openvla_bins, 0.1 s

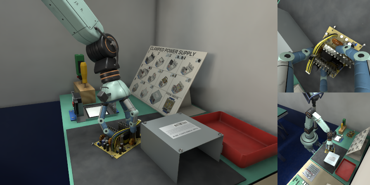R -43 111 556, 26 96 6, -70 15 70, 63, tips 0 -36 146, 37 19 146, -35 20 146. Base. Camera 330, 1 -95 -31

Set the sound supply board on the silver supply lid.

130 127 129 128 128 128 86 128 128 128 128 128 128 128 128 128 128 128 128
